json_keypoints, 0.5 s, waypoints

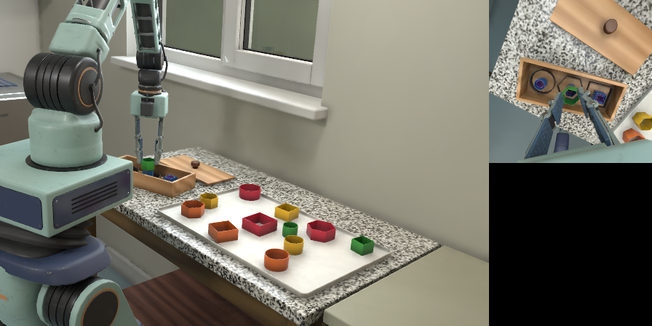R 498 163 79, -1 0 -100, 45 -89 -1, 35. Base. Camera -702 -750 557, 85 43 -31, 47 -88 6
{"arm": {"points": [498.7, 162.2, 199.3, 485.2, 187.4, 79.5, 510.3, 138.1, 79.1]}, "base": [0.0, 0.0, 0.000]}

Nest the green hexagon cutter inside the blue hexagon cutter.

{"arm": {"points": [498.7, 162.5, 165.6, 486.3, 185.5, 45.8, 509.4, 140.5, 45.5]}}
